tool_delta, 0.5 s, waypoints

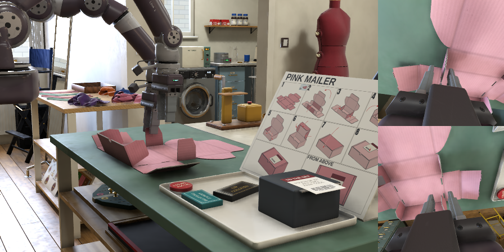R -65 223 1363, -3 100 -2, 52 0 -85, 35. L -126 300 1573, -12 99 -8, 51 -1 -86, 35. Base. Camera 357, 0 18 98, 100 0 0

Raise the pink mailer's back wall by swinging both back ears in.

R500500500500500500500 L500510501501501501465 B500500500
